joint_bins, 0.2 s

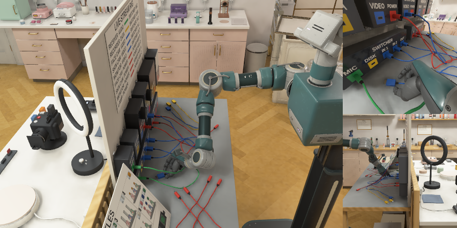R joints 87 7 -123 88 -133 90 7, 602 -10 18, 59 11 -80, 19 -98 0, 15, tips 15 26 124, 15 68 125, 6 43 74, -10 40 66, -21 39 59. Torso joints 731. Base. Camera 576 896 972, 0 -81 -58, -100 3 -3

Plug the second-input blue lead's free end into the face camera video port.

128 128 128 129 128 128 128 42 128 128 128 128 128 128 128 128 128 128 128 128 128 128 128 128 128 128 128
